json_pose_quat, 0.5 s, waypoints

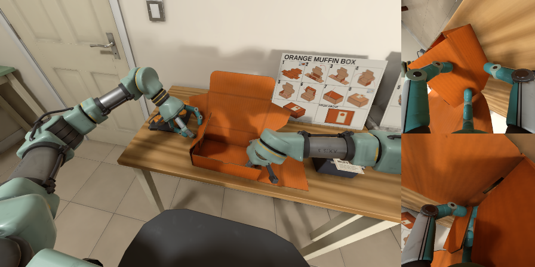R 542 -90 13, 54 0 -84, 1 100 1, 1, tips 0 -11 132, 7 5 132, -5 4 131. L 528 158 104, -3 -66 -75, 2 75 -66, 66, tips 0 41 143, 36 -20 143, -36 -21 143. Base. Head 14 44. Camera 103 21 522, 70 17 -70, 24 -97 0
{"right": {"position": [0.542, -0.090, 0.013], "rotation": [0.281, 0.006, 0.960, 0.003], "gripper": 0.001, "thumb": [0.000, -0.011, 0.132], "index": [0.007, 0.005, 0.132], "middle": [-0.005, 0.004, 0.131]}, "left": {"position": [0.528, 0.158, 0.104], "rotation": [0.008, -0.015, -0.935, 0.354], "gripper": 0.066, "thumb": [0.000, 0.041, 0.143], "index": [0.036, -0.020, 0.143], "middle": [-0.036, -0.021, 0.143]}, "base": [0.000, 0.000, 0.000], "head": [0.245, 0.766]}

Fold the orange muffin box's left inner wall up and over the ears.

{"right": {"position": [0.543, -0.091, 0.002], "rotation": [0.293, 0.005, 0.956, 0.000], "gripper": 0.000, "thumb": [0.000, -0.006, 0.129], "index": [0.001, 0.000, 0.127], "middle": [0.001, -0.001, 0.127]}, "left": {"position": [0.527, 0.113, 0.082], "rotation": [0.005, -0.016, -0.979, 0.202], "index": [0.035, -0.021, 0.144]}}
